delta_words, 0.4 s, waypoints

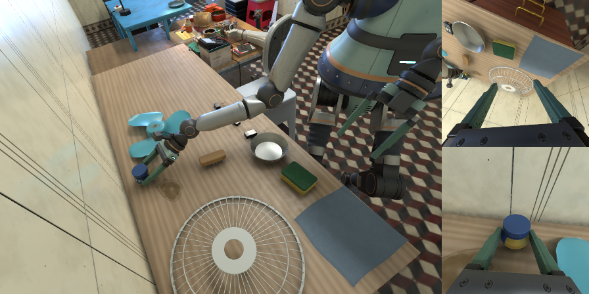R -339 619 438, -77 46 -44, -49 0 87, 58. L 284 446 370, -57 76 -29, 72 31 -62, 80. Camera 647, -9 75 65, 99 11 0

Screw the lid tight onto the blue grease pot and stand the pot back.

R down 13 away 1 tipaway 0 open 22 L right 0
